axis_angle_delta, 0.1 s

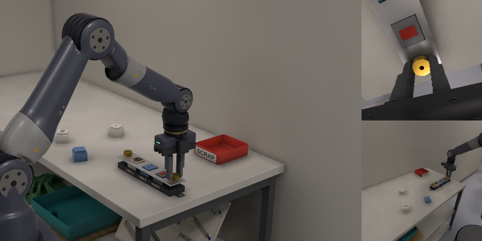R 564 50 58, 0 0 -100, 100 1 0, 24. Base. Camera -328 -1209 772, 55 76 -34, 82 -58 3

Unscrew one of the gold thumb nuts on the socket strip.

position: 0.0 0.0 0.0; rotation: 0.01 0.00 1.00 27.3; gripper: 0.0
base: 0.0 0.0 0.0
